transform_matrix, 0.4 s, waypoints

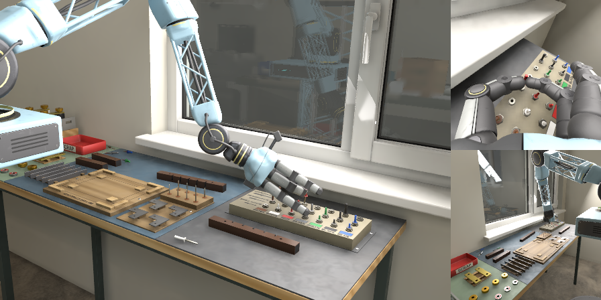R 635 -489 70, 36 -81 -46, -87 -47 16, 0, tips 0 -14 158, 30 95 176, 0 9 160, -30 95 177. Camera -450 -945 509, 80 53 -27, 55 -83 2
matrix: 0.349 -0.866 0.358 0.635 -0.339 -0.473 -0.813 -0.489 0.873 0.162 -0.459 0.070; gripper: 0.000; thumb: 0.000 -0.014 0.158; index: 0.030 0.095 0.176; middle: 0.000 0.009 0.160; ring: -0.030 0.095 0.177

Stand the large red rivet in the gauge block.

matrix: 0.351 -0.865 0.358 0.635 -0.339 -0.474 -0.813 -0.489 0.873 0.164 -0.460 0.059; thumb: 0.000 -0.009 0.155; middle: 0.000 0.004 0.159
